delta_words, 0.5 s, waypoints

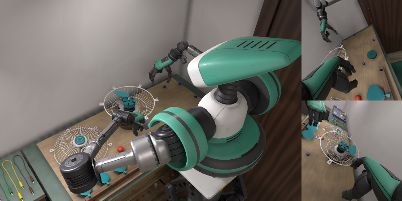R 91 926 1214, -1 100 -1, -99 -1 -17, 78, tips 15 0 124, 23 93 125, 6 93 125, -10 40 65, -22 39 59. L -24 981 878, 2 100 4, -43 5 -90, 20, tips 16 -29 124, 24 -64 126, 6 -64 125, -10 -40 66, -21 -40 59. Base. Camera 1159, 2 67 75, 100 -4 0

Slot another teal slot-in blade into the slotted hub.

R right 0 open 1t500500500m500500500r500500499l500500500 L right 23 down 88 near 86 tipnear 3 ccw 3 tipleft 1 open 1t500500500i501499500m500500500r500500500l500500500 B500500500
